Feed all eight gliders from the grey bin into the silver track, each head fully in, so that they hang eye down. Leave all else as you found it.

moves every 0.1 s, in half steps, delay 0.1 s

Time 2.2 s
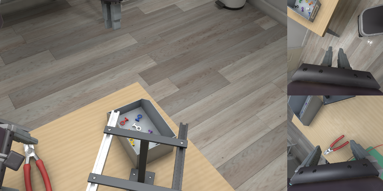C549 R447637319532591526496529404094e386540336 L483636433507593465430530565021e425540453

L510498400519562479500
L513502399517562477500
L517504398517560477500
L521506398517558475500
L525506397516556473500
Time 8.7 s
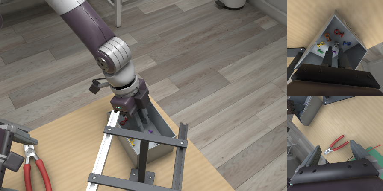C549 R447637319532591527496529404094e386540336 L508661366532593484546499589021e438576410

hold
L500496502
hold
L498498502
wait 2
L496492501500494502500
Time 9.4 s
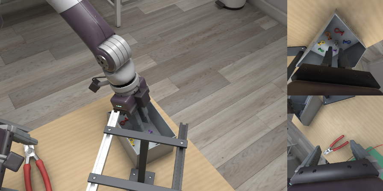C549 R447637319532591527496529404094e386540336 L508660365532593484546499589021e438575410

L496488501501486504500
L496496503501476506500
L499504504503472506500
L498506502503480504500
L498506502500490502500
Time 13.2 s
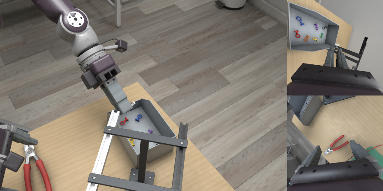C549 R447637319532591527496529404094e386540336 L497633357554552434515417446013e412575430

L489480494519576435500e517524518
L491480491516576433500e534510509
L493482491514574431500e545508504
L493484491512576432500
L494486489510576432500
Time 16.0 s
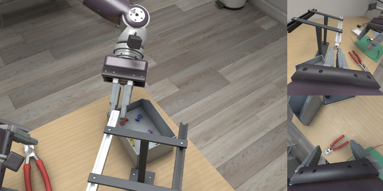C549 R447637319532591527496529404094e386540336 L493625345489541410401499512013e438587425

L497496492
L497498494
hold
hold
L498496500504498499500
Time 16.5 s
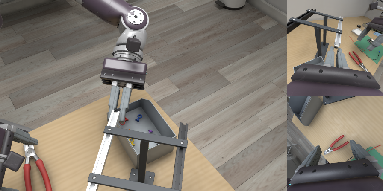C549 R447637319532591527496529404094e386540336 L492625344489542410401499512012e438587424

L498496502510498499500
L499496504514500498500
L499496504514500498500
L500496502514500498500
L501496504512500496500
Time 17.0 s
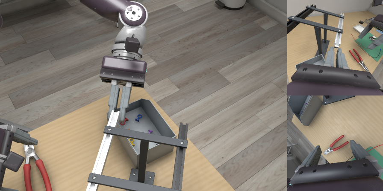C549 R447637319532591527496529404094e386540336 L493625344490550414401499511012e437584424

hold
L498496502502498500500
hold
hold
L498496500500500500510
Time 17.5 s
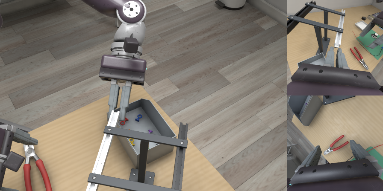C549 R447637319532591527496529404094e386540336 L493625344491555417401500510012e437582423

L498496500500500500505
L498498502
hold
L498498502498500500483
L498498502
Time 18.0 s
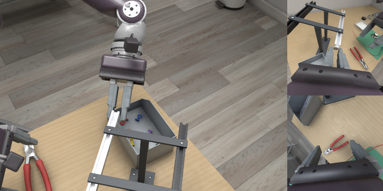C549 R447637319532591527496529404094e386540336 L493625344491555417401500510013e437582423

L498498502500500500500
hold
L496498501
hold
hold
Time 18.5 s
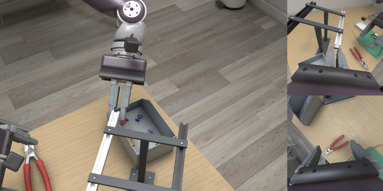C549 R447637319532591527496529404094e386540336 L493625344491555417401500510012e437582423

hold
L498498502500500500510
L498498502500500500505
hold
hold
hold
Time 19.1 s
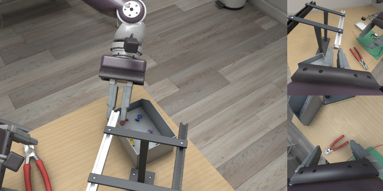C549 R447637319532591527496529404094e386540336 L493625344491555417401499510017e437582423

hold
hold
hold
hold
hold
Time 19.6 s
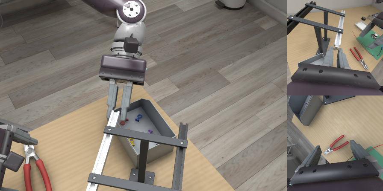C549 R447637319532591527496529404094e386540336 L493625344491555417401499510017e437582423

hold
hold
hold
hold
L500498500500500500483
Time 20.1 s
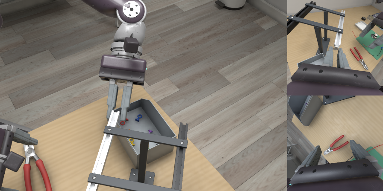C549 R447637319532591527496529404094e386540336 L493625344491555417401499510017e437582423

hold
L498498502
hold
hold
L498498500
L497498496
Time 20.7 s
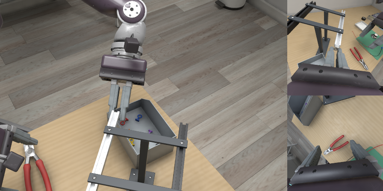C549 R447637319532591527496529404094e386540336 L493625344491555417401499510013e437582423

L495498497
L496498499
hold
L498496500
hold
hold
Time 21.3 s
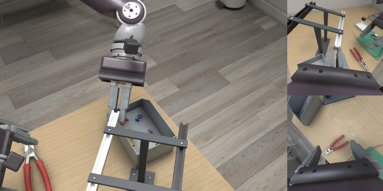C549 R447637319532591527496529404094e386540336 L493625343491555417401499510013e437582422

L498498502500500500510
L498498502500500500506
hold
hold
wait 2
L500498512500498498500
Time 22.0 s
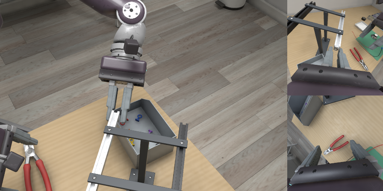C549 R447637319532591527496529404094e386540336 L493625343491555417401499510019e437582422

L506498529503492495500
L519508544511480490500
L532530550524468482500
L539554547534466485500
L540574539538470498500
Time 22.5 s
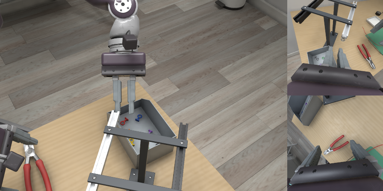C549 R447637319532591527496529404094e386540336 L499631353513567427401509491019e432576425

L534590527536478511500
L523600519535484515500
L510596511526490514500
L496582501517496508500
L489558494508500503500
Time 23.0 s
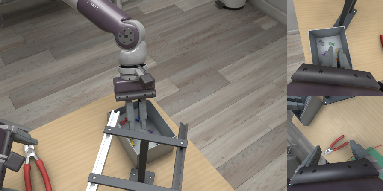C549 R447637319532591527496529404094e386540336 L505654357512584447402502480019e438584420

L491530493
L496510499502500500500
hold
hold
L491504495498504500500
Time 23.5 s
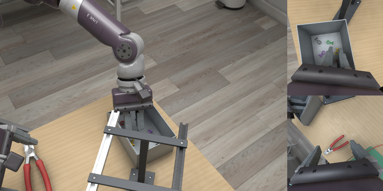C549 R447637319532591527496529404094e386540336 L503660356511586450402502481019e439589417

L486510490498508498500
L491514493
L496512499
L498510502
L498506502
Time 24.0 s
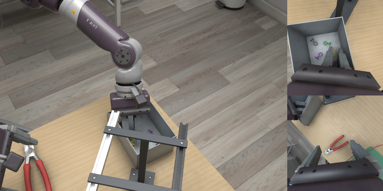C549 R447637319532591527496529404094e386540336 L502663354510585449401502484019e439591417

hold
hold
L498498500500500500492
hold
hold
L498498502
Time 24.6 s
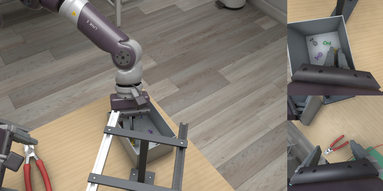C549 R447637319532591527496529404094e386540336 L502664354510585449401502484013e439592416

hold
L498498502500500500497
hold
L498498502500500500497
L498498502500500500497
L499496504498500500494
L501476508496500503494
L504452514490500503494e503484518
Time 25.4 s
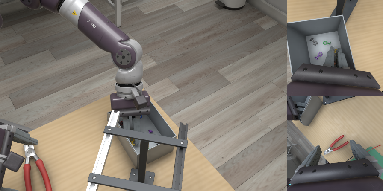C549 R447637319532591527496529404094e386540336 L502663354510585448401502484013e439592417

L497422519473502508500e502472538
L485404522454508515500e502472552
Re502500500 L476396518438514515500e502490558
L473402508425520511500
L475410498413520503500
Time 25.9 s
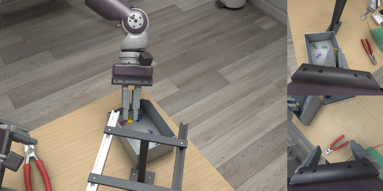C549 R447637319532591527496529404094e386540336 L498639358497555417401487496013e439586430

L478420489405520500500e522560525
Re502500500 L483430478401514498500e529584502
Re502500500 L487440470401508498500e525602478
Re502500500 L488454461411500497500e519598461
Re504502499 L490470459429496500500e507586452
